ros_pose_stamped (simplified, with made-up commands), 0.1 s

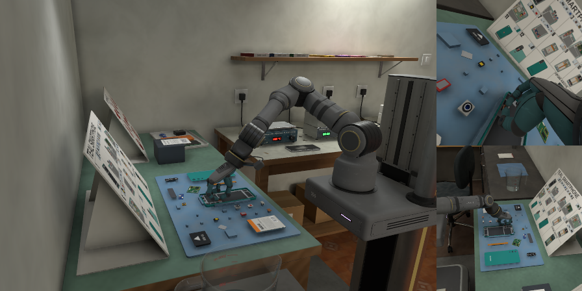R 515 -45 18, 0 0 -100, 100 0 0, 1, tips 15 28 91, 16 46 92, 6 38 54. Base. Camera 804 749 452, -32 -90 -30, -94 33 1
pose: {position: {x: 0.5154, y: -0.0452, z: 0.0184}, orientation: {x: -0.709, y: -0.705, z: -0.002, w: 0.001}}
gripper: {position: 0.0008}
thumb: {thumb_x: 0.0147, thumb_y: 0.0284, thumb_z: 0.0910}
index: {index_x: 0.0159, index_y: 0.0459, index_z: 0.0922}
middle: {middle_x: 0.0057, middle_y: 0.0377, middle_z: 0.0544}
base: {forward: 0.0000, left: 0.0000, turn_left: 0.000}

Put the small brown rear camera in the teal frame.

pose: {position: {x: 0.5188, y: -0.0478, z: 0.0162}, orientation: {x: -0.727, y: -0.687, z: -0.002, w: 0.000}}
gripper: {position: 0.0000}
thumb: {thumb_x: 0.0147, thumb_y: 0.0334, thumb_z: 0.0888}
index: {index_x: 0.0165, index_y: 0.0413, index_z: 0.0900}
middle: {middle_x: 0.0058, middle_y: 0.0378, middle_z: 0.0544}
base: {forward: 0.0000, left: -0.0001, turn_left: 0.000}
